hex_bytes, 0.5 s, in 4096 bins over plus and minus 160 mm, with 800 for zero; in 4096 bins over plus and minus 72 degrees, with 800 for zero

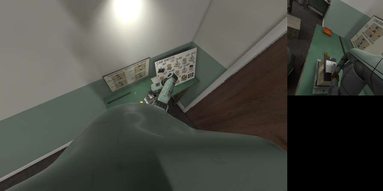R 110 888 471, -2 100 0, -100 -2 -4, 8, tips 22 36 128, 24 74 131, 8 54 76, -13 51 67. Camera 965, 0 89 45, 100 0 0

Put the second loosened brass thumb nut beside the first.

8ACAEB7257FE7F49F6FFF800800800800800800800800800800800800
